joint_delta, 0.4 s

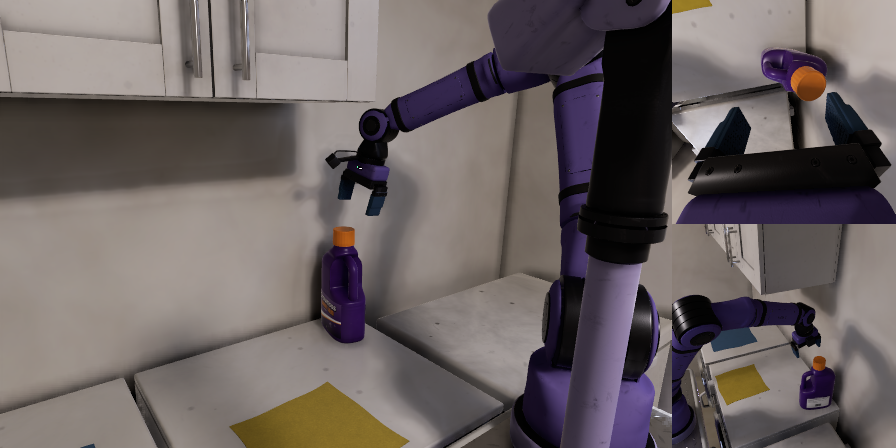R joints -124 -33 -112 103 -31 53 107, 824 -120 368, 21 12 -97, 97 6 22, 94. Camera -30 569 584, 79 -57 -24, -59 -81 1

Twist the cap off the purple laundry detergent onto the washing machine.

R345406388344439654686500
